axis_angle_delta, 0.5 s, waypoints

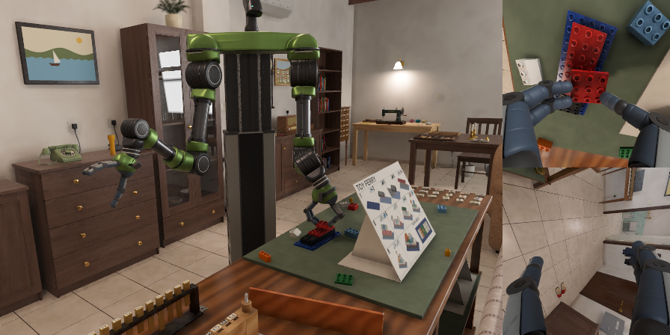R 467 -593 1055, 61 -60 -52, 36 -38 85, 126, tips 0 -75 146, 12 74 147, -12 74 147. L 511 154 873, -4 -2 -100, 66 75 -4, 36, tips 0 27 129, 12 -26 131, -12 -26 131. Base. Camera 1687 -310 1350, -96 17 -20, 18 98 -3

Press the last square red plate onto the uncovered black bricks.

right position: 0.0 0.0 0.0; rotation: 0.06 -0.91 0.40 0.1; index: 0.0 0.0 0.0; middle: 0.0 0.0 0.0
left position: 2.4 -6.3 -1.5; rotation: 0.18 -0.27 -0.95 11.1; gripper: 2.1; thumb: 0.0 -0.3 -0.1; index: 0.0 0.3 -0.1; middle: 0.0 0.3 -0.1
base: 0.0 0.0 0.0
